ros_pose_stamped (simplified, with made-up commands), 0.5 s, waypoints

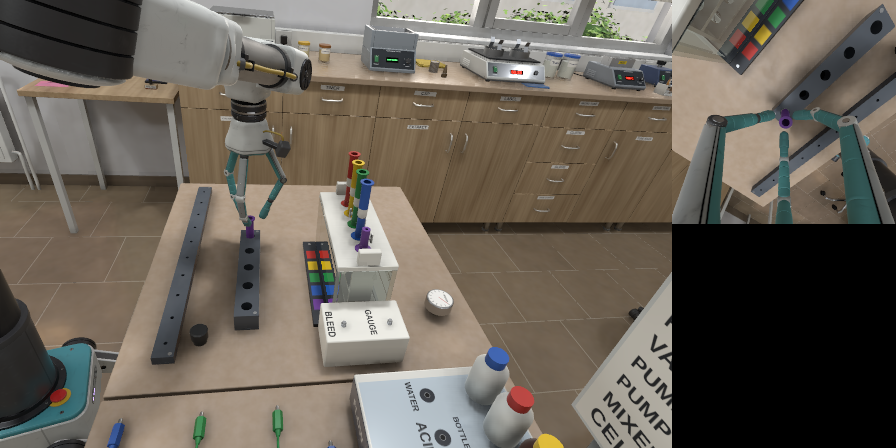R 547 -111 86, 0 0 -100, -100 -2 0, 32, tips 0 -22 200, 19 11 199, -20 12 200. Base. Camera 409 -776 526, 37 75 -55, 92 -38 10
pose: {position: {x: 0.5468, y: -0.1109, z: 0.0857}, orientation: {x: 0.713, y: -0.701, z: -0.002, w: 0.001}}
gripper: {position: 0.0320}
thumb: {thumb_x: 0.0000, thumb_y: -0.0223, thumb_z: 0.1997}
index: {index_x: 0.0191, index_y: 0.0109, index_z: 0.1991}
middle: {middle_x: -0.0197, middle_y: 0.0116, middle_z: 0.1999}
base: {forward: 0.0000, left: 0.0000, turn_left: 0.000}

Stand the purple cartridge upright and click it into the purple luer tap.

pose: {position: {x: 0.5455, y: -0.1102, z: 0.0691}, orientation: {x: 0.713, y: -0.701, z: -0.002, w: 0.001}}
index: {index_x: 0.0192, index_y: 0.0110, index_z: 0.1991}
middle: {middle_x: -0.0197, middle_y: 0.0116, middle_z: 0.1998}
base: {forward: -0.0001, left: 0.0002, turn_left: -0.001}
